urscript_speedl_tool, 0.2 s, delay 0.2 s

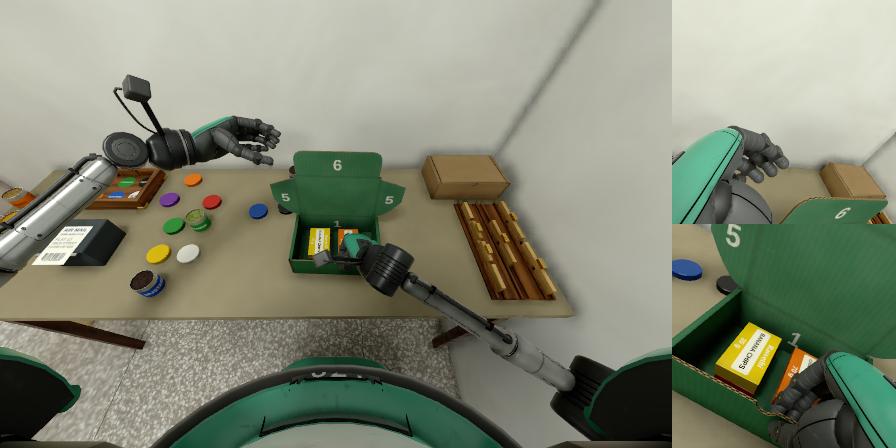R 17 501 254, -26 97 0, 0 1 100, 0, tips 15 42 123, 21 54 124, 4 54 124, -12 54 121, -28 53 109. L -133 268 398, 92 39 0, 0 2 -100, 66, tips 15 -6 124, 21 -87 125, 4 -87 125, -13 -88 121, -28 -90 109. Base. Head 0 49. Camera 1346, 0 80 60, 100 0 0

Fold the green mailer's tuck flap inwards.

speedl(in_tool([-0.011, -0.009, 0.022, 0.00, 0.00, 0.00]), a=5) # right
rq_move(255) # right
set_thumb([0.000, 0.000, 0.000]) # right
set_index([0.000, 0.000, 0.000]) # right
set_middle([0.000, 0.000, 0.000]) # right
set_ring([0.000, 0.000, 0.000]) # right
set_little([0.000, 0.000, 0.000]) # right
speedl(in_tool([0.000, 0.000, 0.000, 0.00, 0.00, 0.00]), a=5) # left
rq_move(78) # left
set_thumb([0.000, 0.000, 0.000]) # left
set_index([0.000, 0.000, 0.000]) # left
set_middle([0.000, 0.000, 0.000]) # left
set_ring([0.000, 0.000, 0.000]) # left
set_little([0.000, 0.000, 0.000]) # left
set_base([0.000, 0.000, 0.00])
set_head([0.00, 0.00])
